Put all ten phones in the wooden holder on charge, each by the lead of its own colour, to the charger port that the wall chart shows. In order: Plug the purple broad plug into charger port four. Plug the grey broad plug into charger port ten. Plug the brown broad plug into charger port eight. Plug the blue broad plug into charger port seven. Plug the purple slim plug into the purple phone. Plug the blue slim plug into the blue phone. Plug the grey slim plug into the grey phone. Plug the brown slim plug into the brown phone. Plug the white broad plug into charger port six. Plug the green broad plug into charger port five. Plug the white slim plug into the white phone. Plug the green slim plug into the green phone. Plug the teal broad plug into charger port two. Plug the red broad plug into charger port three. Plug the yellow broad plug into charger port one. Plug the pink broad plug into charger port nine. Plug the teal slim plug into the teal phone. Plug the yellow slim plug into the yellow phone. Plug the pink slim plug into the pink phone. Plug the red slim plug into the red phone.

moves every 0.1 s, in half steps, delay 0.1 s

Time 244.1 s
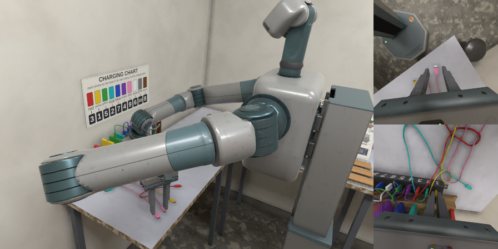C524 R440665502470594517450500413007e522592550 L486668434500600500416501446042e446580363

R502508501
hold
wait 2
R502512501
R502520501
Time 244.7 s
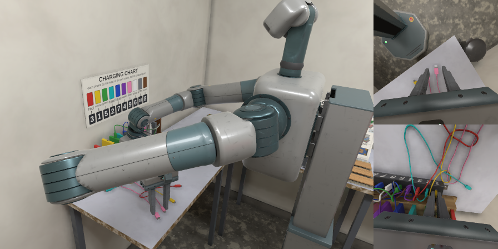C524 R440665502473595515450499413007e522591549 L486668434500600500416501446042e446580363

R502526501
R502530501
R502524501
hold
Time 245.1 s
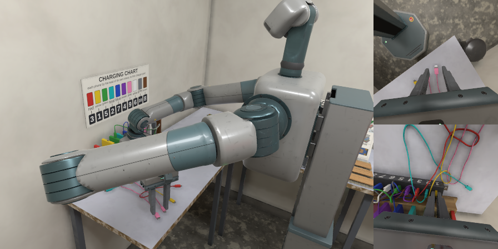C524 R440666503473595515450499413007e522592548 L486668434500600500416500446042e446580363

R502510501
R503498502
R504496500
hold
